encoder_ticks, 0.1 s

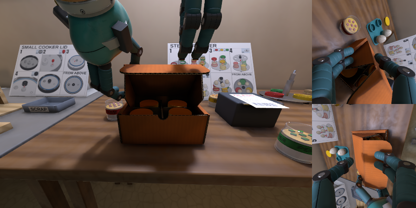R joints 108 49 -65 119 83 -97 -88, 431 -47 206, 42 0 -91, -91 -2 -42, 42, tips 0 -30 145, 12 29 146, -12 29 146. L joints 112 52 -92 135 -129 86 83, 457 78 135, 71 0 -70, 60 -50 62, 43, tips 0 30 146, 12 -29 146, -12 -30 147. Torso joints 468. Base. Head 2 21. Camera 201 3 177, 93 3 -36, 3 -100 0
3276,2605,1310,3408,2998,950,1051,42,0,-30,145,12,29,146,-12,29,146,3321,2645,1002,3584,577,3021,2993,43,0,30,146,12,-29,146,-12,-30,147,468,0,0,2048,2066,2287

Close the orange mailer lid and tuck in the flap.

3249,2588,1287,3416,2956,967,1070,42,0,-31,145,12,29,146,-12,29,146,3320,2646,1002,3585,577,3021,2994,27,0,26,145,12,-28,146,-12,-27,147,468,0,0,2048,2066,2287
